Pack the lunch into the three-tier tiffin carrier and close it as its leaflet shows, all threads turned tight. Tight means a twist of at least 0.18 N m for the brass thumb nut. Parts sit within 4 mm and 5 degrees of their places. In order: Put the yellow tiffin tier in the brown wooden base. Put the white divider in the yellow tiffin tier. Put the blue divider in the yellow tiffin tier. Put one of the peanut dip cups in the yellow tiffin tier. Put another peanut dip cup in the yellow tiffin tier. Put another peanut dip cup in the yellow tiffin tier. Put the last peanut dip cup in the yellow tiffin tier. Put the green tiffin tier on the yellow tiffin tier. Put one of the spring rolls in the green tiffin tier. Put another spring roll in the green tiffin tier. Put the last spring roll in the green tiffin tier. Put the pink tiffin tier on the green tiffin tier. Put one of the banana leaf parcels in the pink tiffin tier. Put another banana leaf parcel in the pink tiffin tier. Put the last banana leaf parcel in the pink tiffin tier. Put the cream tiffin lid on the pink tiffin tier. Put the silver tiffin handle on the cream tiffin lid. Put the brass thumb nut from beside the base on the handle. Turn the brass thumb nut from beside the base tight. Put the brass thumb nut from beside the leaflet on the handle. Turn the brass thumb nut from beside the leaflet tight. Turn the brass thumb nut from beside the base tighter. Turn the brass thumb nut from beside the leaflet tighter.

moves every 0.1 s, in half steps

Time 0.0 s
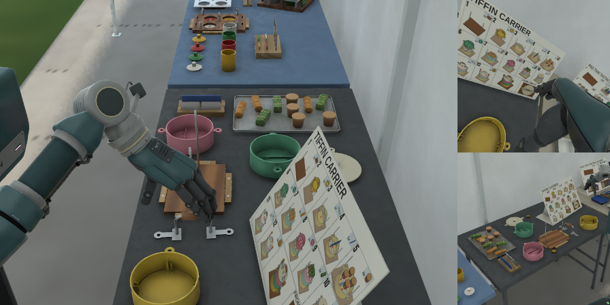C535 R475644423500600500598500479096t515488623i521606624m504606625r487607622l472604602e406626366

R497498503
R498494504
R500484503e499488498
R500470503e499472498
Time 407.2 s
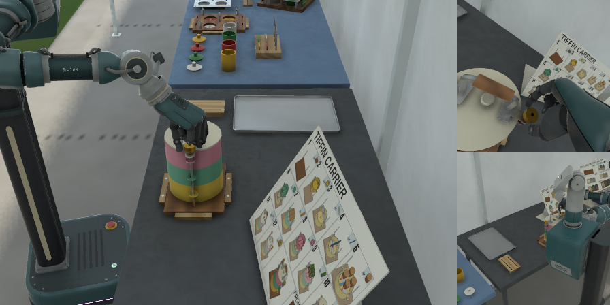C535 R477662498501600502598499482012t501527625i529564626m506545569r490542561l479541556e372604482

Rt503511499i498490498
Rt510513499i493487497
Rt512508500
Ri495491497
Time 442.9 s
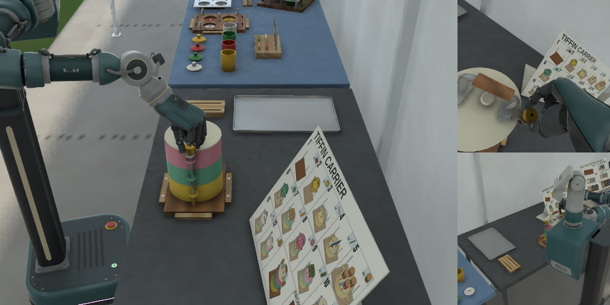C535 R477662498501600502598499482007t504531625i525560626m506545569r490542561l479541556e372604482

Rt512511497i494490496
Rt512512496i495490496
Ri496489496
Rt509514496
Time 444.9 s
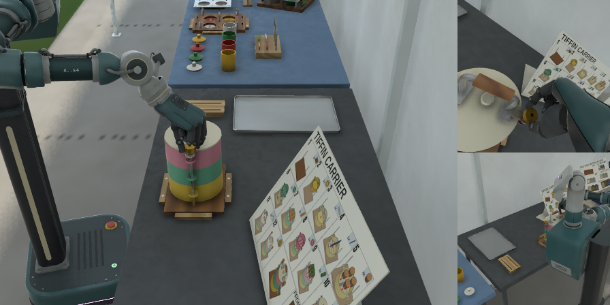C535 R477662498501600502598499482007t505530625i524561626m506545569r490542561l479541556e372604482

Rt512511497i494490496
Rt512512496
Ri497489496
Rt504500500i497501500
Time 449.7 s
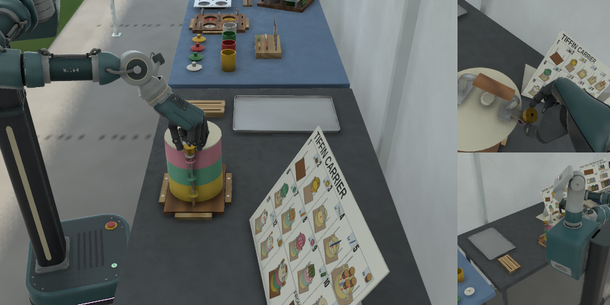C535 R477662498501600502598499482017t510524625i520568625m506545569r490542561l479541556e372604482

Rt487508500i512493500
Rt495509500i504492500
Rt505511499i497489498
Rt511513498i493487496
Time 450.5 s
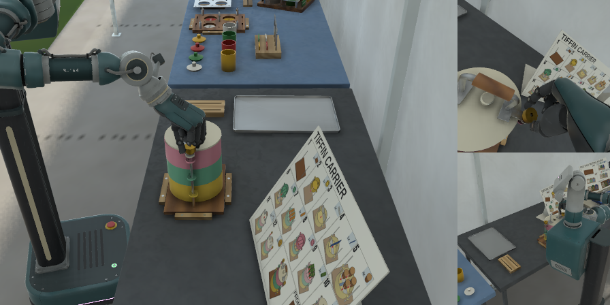C535 R477662498501600502598499482005t502532625i527559626m506545569r490542561l479541556e372604482

Rt512509498i493491496
Rt512510497i493491496
Rt512511497i494490496
Rt511513496i495489496
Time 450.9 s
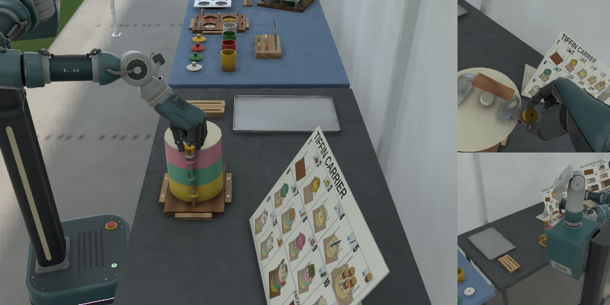C535 R477663498501600502598499482010t509528625i521563626m506545569r490542561l479541556e372604482

Rt510513496
Rt504500500i496501500
Rt502497500i498503500
R498498504t501496500i499505500
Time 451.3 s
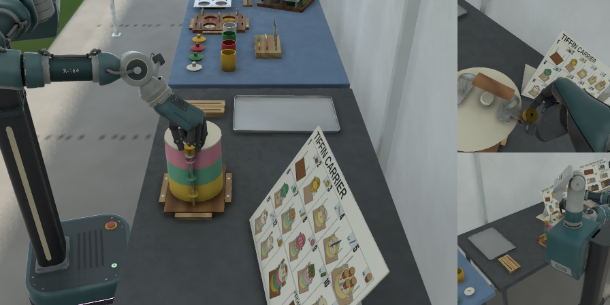C535 R477662498501600502598499482014t514526625i515565626m506545569r490542561l479541556e372604482

Rt498497499i503503499
Rt492500500i509501500
Rt486504500i514496500
Rt485508500i513493500
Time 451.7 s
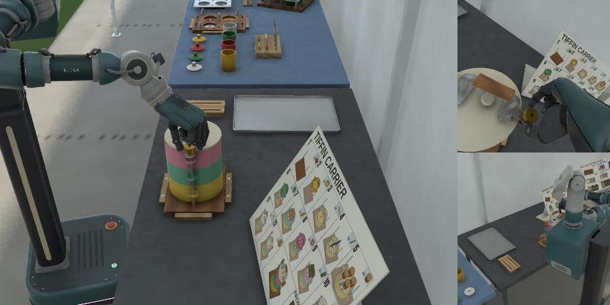C535 R477662498501600502598499482016t507525625i524567626m506545569r490542561l479541556e372604482

Rt491509500i507492500
Rt501510499i500490498
Rt509512499i494488497
Rt511512498i493487496
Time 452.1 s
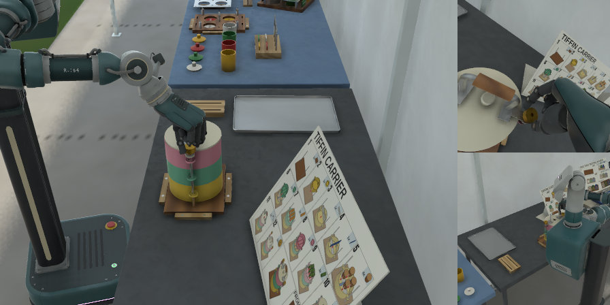C535 R477663498501600502598499482002t500534624i529557625m506545569r490542561l479541556e372604482

Rt511507500i494492498
Rt511507499i495492497
Rt512507499i494492497
Rt512508498i494492496
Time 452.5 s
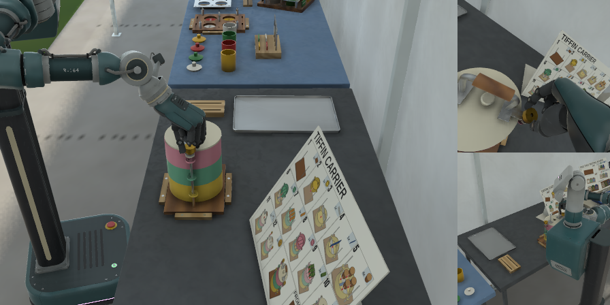C535 R477662498501600502598499482005t503532625i526559626m506545569r490542561l479541556e372604482

Rt513509497i494492496
Rt512511497i494491496
Rt512512496i495490496
Ri496489496
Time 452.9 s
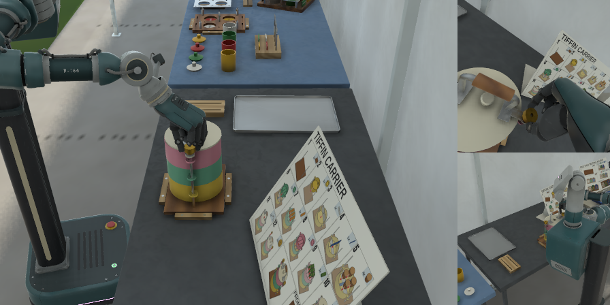C535 R477663498501600502598499482011t510528625i519563626m506545569r490542561l479541556e372604482

Rt509513496
Rt503498500i498502500
Rt502496500i499505500
Rt499496500i500505500
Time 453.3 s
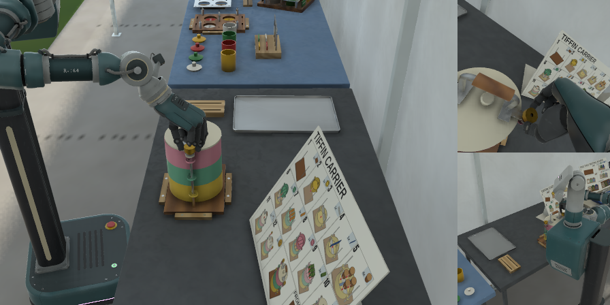C535 R477663498501600502598499482014t514526625i516565626m506545569r490542561l479541556e372604482

Rt494498500i506502500
R498500501t488502500i512498500
Rt485507500i514494500
Rt489509500i510492500
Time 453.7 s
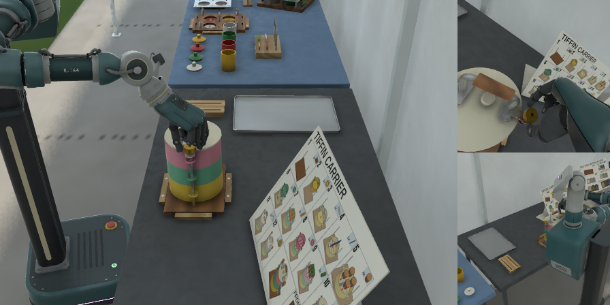C535 R477663498501600502598499482015t503526625i527566626m506545569r490542561l479541556e372604482

Rt497510499i503491499
Rt506512499i496489498
Rt510513498i493487496
Rt511507499i494491497
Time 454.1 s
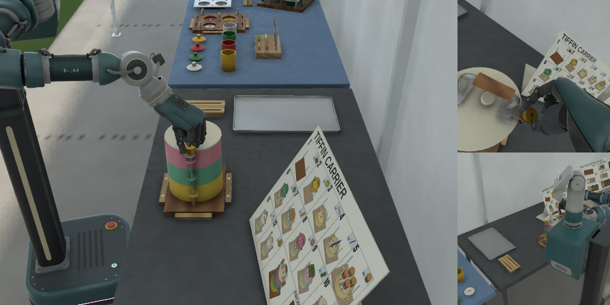C535 R477663498501600502598499482002t500534624i529557625m506545569r490542561l479541556e372604482

Rt511507499
Rt511507499i494492497
Rt512508498i494492496
Rt512509498i493492496
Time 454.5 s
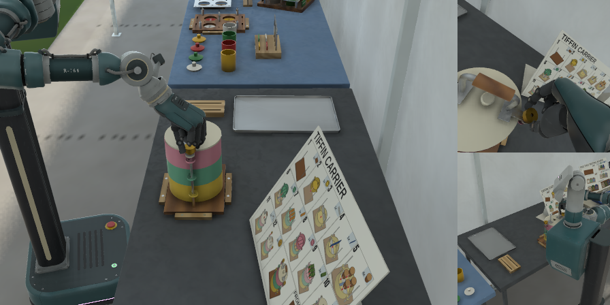C535 R477663498501600502598499482005t503532624i526559626m506545569r490542561l479541556e372604482

Rt513510497i494491496
Rt513511497i494490496
Rt512512496i495489496
Rt511513496
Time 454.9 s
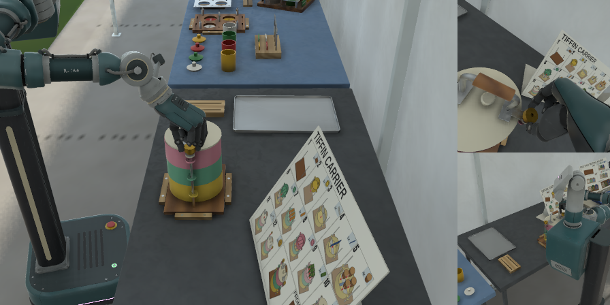C535 R477663498501600502598499482011t510528625i518563626m506545569r490542561l479541556e372604482

Rt504500500i497501500
Rt502497500i499504500
Rt501496500i500505500
Rt497498500i504503500
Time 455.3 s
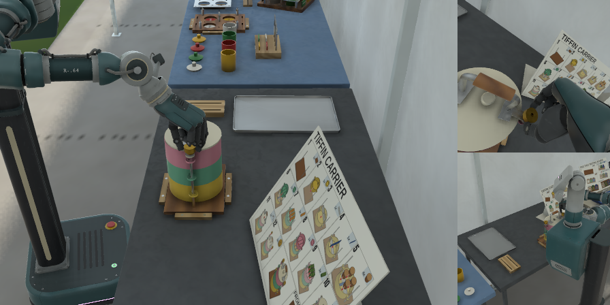C535 R477663498501600502598499482016t514525625i515567626m506545569r490542561l479541556e372604482

Rt491501500i510500500
Rt486505500i514495500
Rt486508500i513492500
Rt493509499i506492499
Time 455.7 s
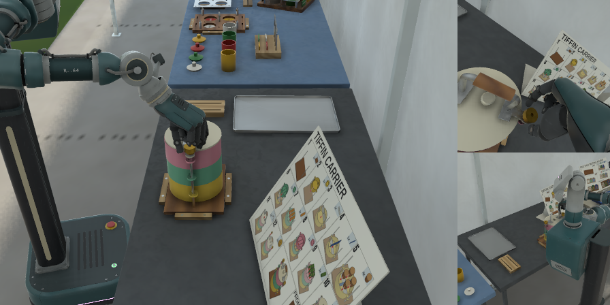C535 R477663498501600502598499482012t501527625i529564626m506545569r490542561l479541556e372604482

Rt503511499i498490498
Rt510513499i493487497
Rt512508500
Ri494491497
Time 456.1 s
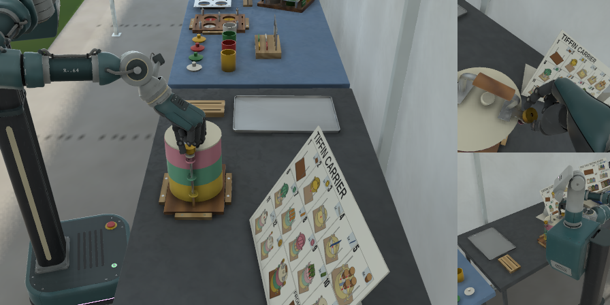C535 R477663498501600502598499482003t501534625i529558626m506545569r490542561l479541556e372604482

Rt511508499
Rt512508498i494492496
Rt513508498i494492496
Rt513509497i493491496
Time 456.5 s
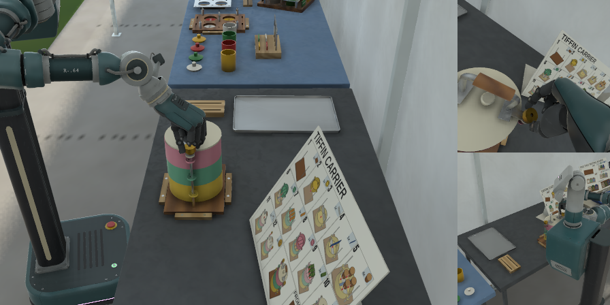C535 R477663498501600502598499482006t503531625i526560626m506545569r490542561l479541556e372604482

Rt513510497i493491496
Rt513512497i494490496
Ri496489496
Rt506501500i496501500
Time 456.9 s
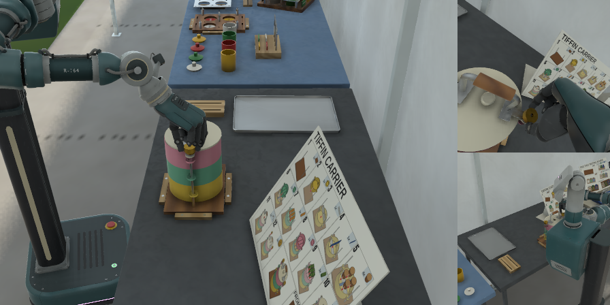C535 R477663498501600502598499482012t511527625i517563625m506545569r490542561l479541556e372604482

Rt504498499i498503500
Rt502496499i499505500
Rt499497499i502503499
Rt493499500i508501500
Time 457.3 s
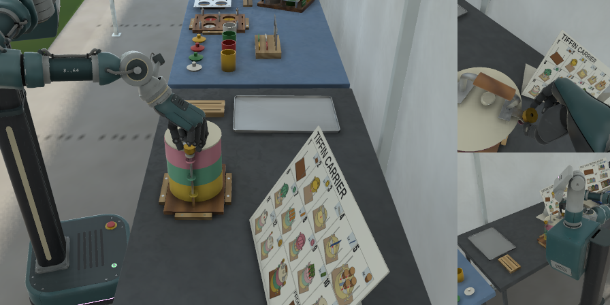C535 R477663498501600502598499482018t514524624i516568625m506545569r490542561l479541556e372604482

Rt487504500i512497500
Rt485508500i514493500
Rt490509500i509492500
Rt499510500i501491499
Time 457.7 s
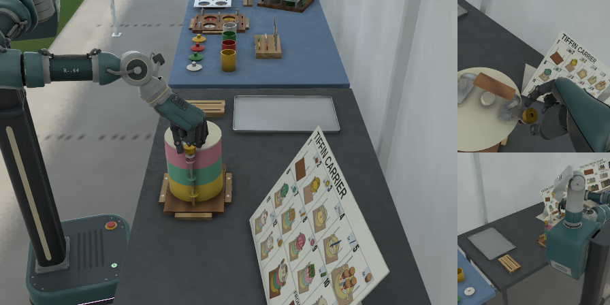C535 R477663498501600502598499482009t498529624i531562625m506545569r490542561l479541556e372604482

Rt508512499i495488497
Rt511513499i493487497
Rt511508499i494491497
Rt511507499
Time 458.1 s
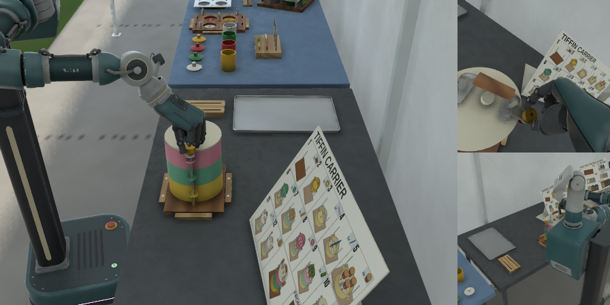C535 R477663498501600502598499482003t501534625i528558626m506545569r490542561l479541556e372604482

Rt512507499i494492496
Rt512508498i494492496
Rt513509498i493492496
Rt514510497i494491496
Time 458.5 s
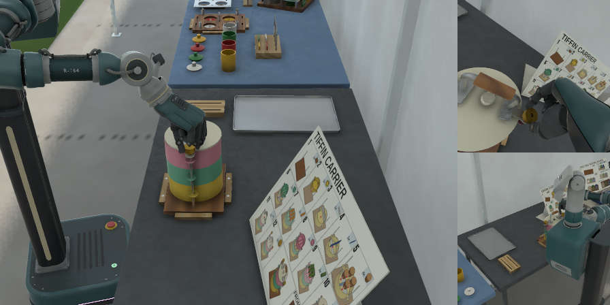C535 R477663498501600502598499482008t504530624i523561625m506545569r490542561l479541556e372604482

Rt514511497i495490496
Ri496489496
Rt511514496
Rt505500500i497502500
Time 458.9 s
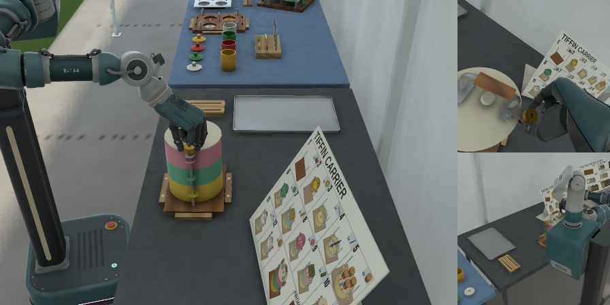C535 R477663498501600502598499482012t511527625i516563625m506545569r490542561l479541556e372604482

Rt504497499i499505500
Rt501497500i500505500
Rt496498500i505503500
Rt489502500i511499500
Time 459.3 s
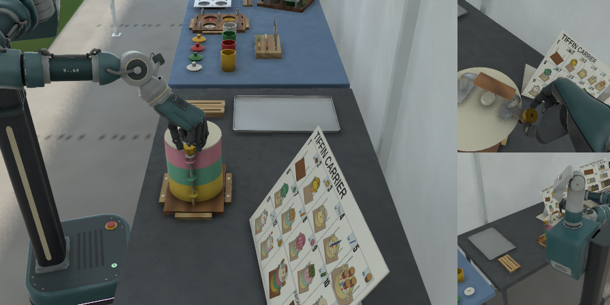C535 R477663498501600502598499482018t513524625i517568625m506545569r490542561l479541556e372604482

Rt485506500i514495500
Rt487508500i512493500
Rt495509500i504491500
Rt505512499i497489498
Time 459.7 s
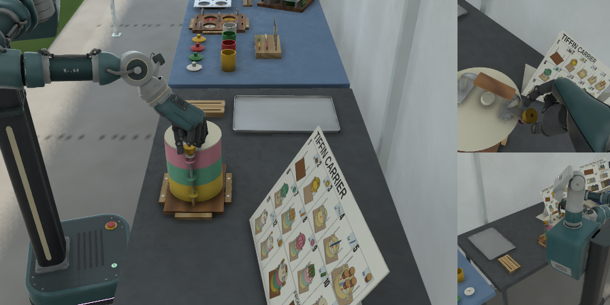C535 R477663498501600502598499482008t498530625i531561626m506545569r490542561l479541556e372604482

Rt511513498i493487496
Rt512508499i494491497
hold
Rt511507499i494492497
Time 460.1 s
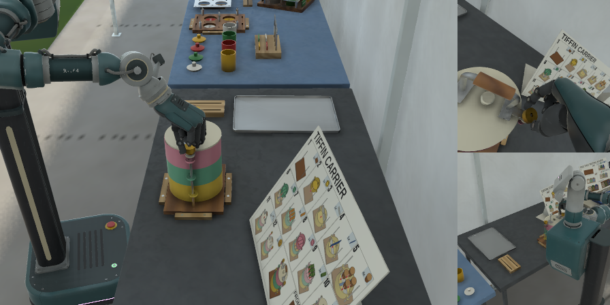C535 R477663498501600502598499482003t501533624i528558625m506545569r490542561l479541556e372604482

Rt512508499
Rt513508498i493492496
Rt514509497i494492496
Rt514510497i493491496
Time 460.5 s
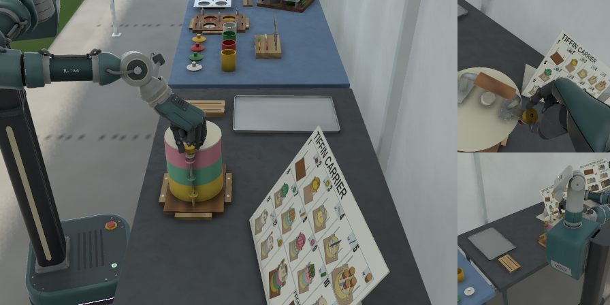C535 R477663498501600502598499483008t504530624i523561625m506545569r490542561l479541556e372604482

Rt514512497i495490496
hold
Rt508513497i499489497
Rt506507498i499495498
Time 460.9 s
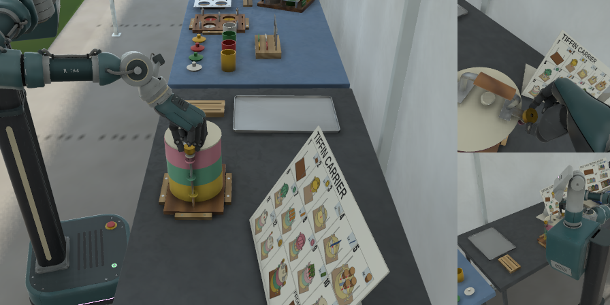C535 R477663498501600502598499483012t510527625i517563625m506545569r490542561l479541556e372604482

Rt504499500i498503500
Rt505496500i499506500
Ri499505500
hold
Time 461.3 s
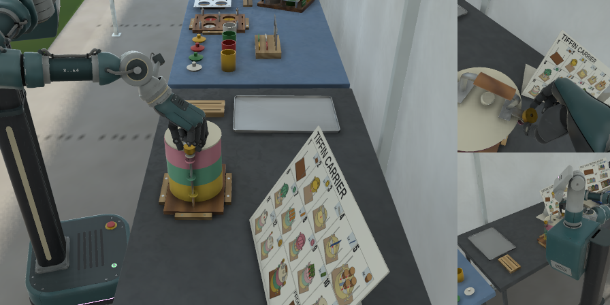C535 R477663498501600502598499482017t514524625i516568625m506545569r490542561l479541556e372604482

hold
hold
hold
Rt500501500i500501500m500500502r500500502l500500501
Rl500498503
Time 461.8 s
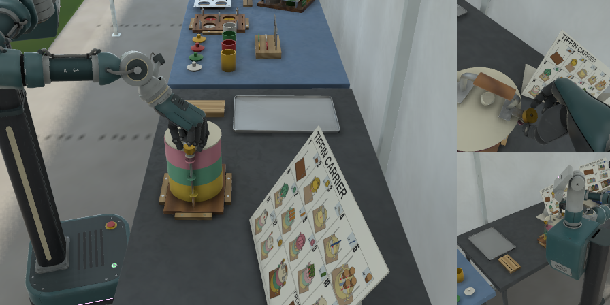C535 R477663498501600502598499482018t515524625i515569625m506545570r490542562l478541556e372604482

Rm500500502
Rm500500502r500500502l501499503
Rr500499501
Rm500500502r500499501
Rr500499501
Rm500499501
Rm500499501r500499501
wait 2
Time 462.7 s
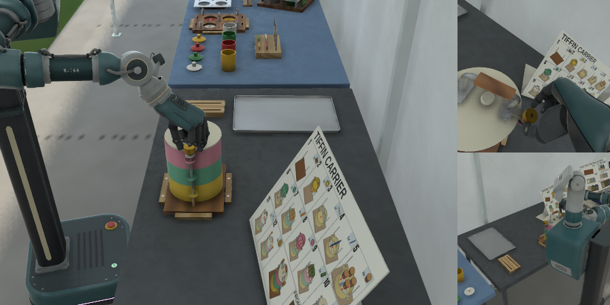C535 R477663498501600502598499482017t515524625i515570625m506544574r490541566l479539560e372604482

hold
hold
hold
hold
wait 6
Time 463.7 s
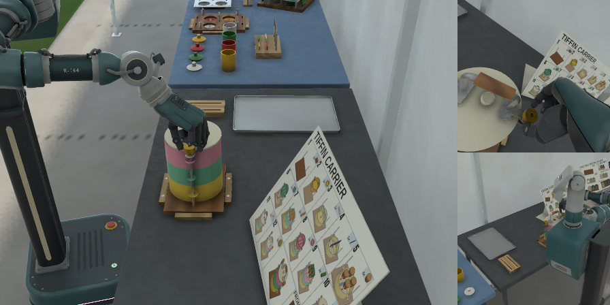C535 R477663498501600502598499482017t515524625i515570625m506544574r490540566l479539560e372604482

hold
hold
Rt500497500i500503500
Rt500496500i500504500
Rt500496500
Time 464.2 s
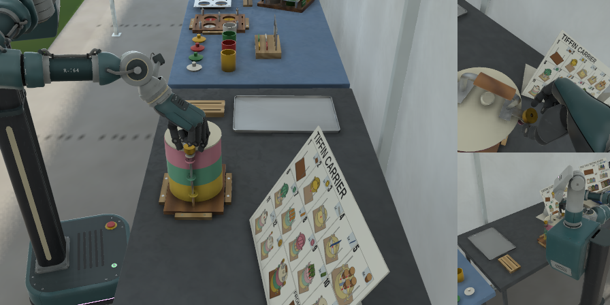C535 R477663498501600502598499482022t515522625i515573625m506544574r490540566l479539560e372604482

hold
R498496501
R498480501
R498460504500496500500
R498444504500488500500
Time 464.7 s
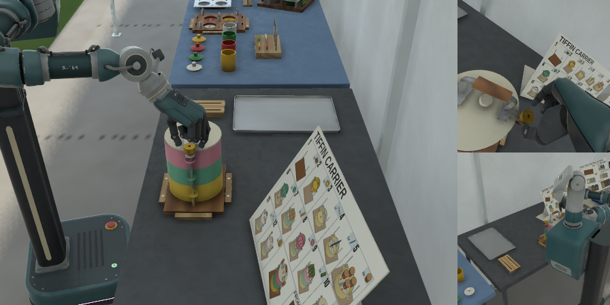C535 R477659498501600502599499483023t515520625i515574625m506544574r490540566l479539560e371604482

R498432504500480500500
R499426508500470500500
R500428516503464500500e507506499
R500444534503462500500e516508500
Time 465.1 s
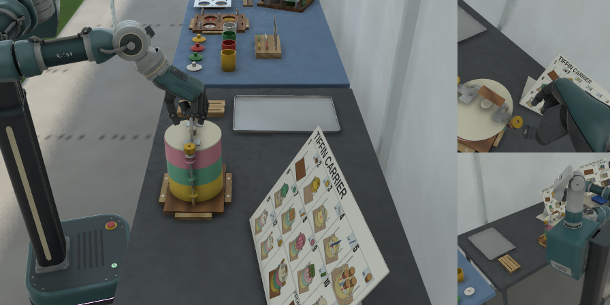C535 R477644499501600502600499504023t515520625i515574625m506544574r490540566l479539560e371604482

R500460550500462500500e521508500
R502472564500462500500e523498499
R501482572500464500500e526496499
R499492579501464502500
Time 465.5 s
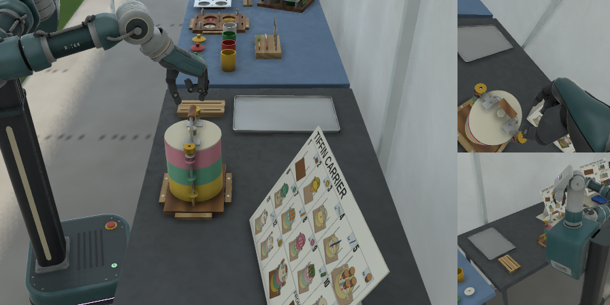C535 R477637511501600502595498531023t515520625i515574625m506544574r490540566l479539560e376604482

R499498582501462502500
R501506581500462500500
R500512574502464499500
R498520565502464499500
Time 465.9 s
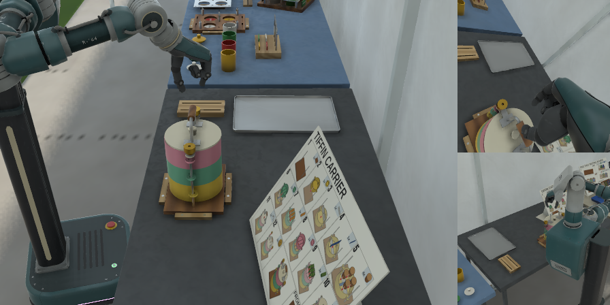C535 R477638528500600502583499556023t515520625i515574625m506544574r490540566l479539560e383603482

R498526557500464500500
R498534544500466500500
R499540533501468502500
R498548523501470502500
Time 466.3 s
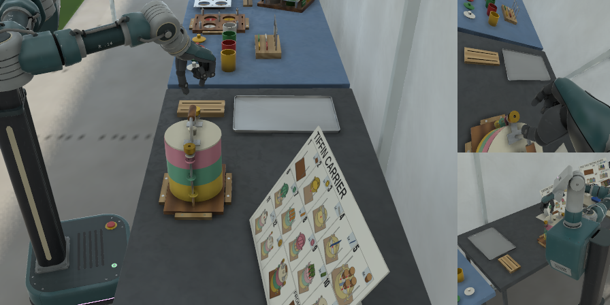C535 R477646538499600502566499575023t515520625i515574625m506544574r490540566l479539560e390602483

R497552515502472499500
R496544508502478499500
R495530504500486500500
R497514503500492500500
